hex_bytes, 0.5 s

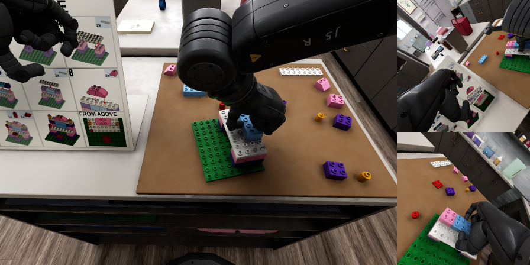R 106 321 257, -1 100 3, 98 1 22, 16, tips 17 25 106, 19 68 107, 6 45 63, -10 43 56, -22 42 51. L -210 166 248, 0 100 0, -37 0 -93, 21, tips 16 -22 107, 17 -72 108, 7 -44 74, -10 -41 66, -21 -39 59. Base. Head 2 42. Camera 387, 0 80 60, 100 0 0

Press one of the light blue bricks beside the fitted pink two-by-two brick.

81983A7327FD7FE81CCA17FD7E480180381E8038007F981A8017F980F8008008008007FD801800800800C6F800800800800800800800800800800800800800800800800800800800800
